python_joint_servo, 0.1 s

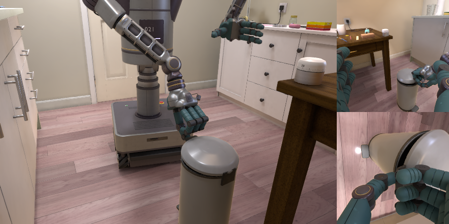R joints 25 105 34 76 38 -39 -104, 747 59 463, 42 15 -89, 84 30 45, 0, tips 0 -1 233, 37 18 173, 0 18 173, -37 18 173. L joints 82 57 9 129 -92 -72 63, 480 395 898, 94 -32 -7, -32 -95 -3, 202, tips 0 120 232, 37 -117 234, 0 -117 234, -37 -117 234. Torso joints 129. Camera 1680 -298 1014, -89 24 -39, 26 97 2
right.servo_j([0.431, 1.833, 0.587, 1.321, 0.665, -0.673, -1.807])
right.gripper.move(0.000)
right.move_thumb(0.000, -0.001, 0.233)
right.move_index(0.037, 0.018, 0.173)
right.move_middle(0.000, 0.018, 0.173)
right.move_ring(-0.037, 0.018, 0.173)
left.servo_j([1.434, 1.003, 0.153, 2.244, -1.609, -1.262, 1.101])
left.gripper.move(0.202)
left.move_thumb(0.000, 0.120, 0.232)
left.move_index(0.037, -0.117, 0.234)
left.move_middle(0.000, -0.117, 0.234)
left.move_ring(-0.037, -0.117, 0.234)
torso.move(0.129)

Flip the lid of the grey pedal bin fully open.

right.servo_j([0.426, 1.767, 0.602, 1.405, 0.668, -0.709, -1.781])
right.move_thumb(0.000, 0.000, 0.232)
right.move_index(0.037, 0.017, 0.174)
right.move_ring(-0.037, 0.017, 0.174)
left.servo_j([1.434, 1.003, 0.153, 2.245, -1.608, -1.261, 1.101])
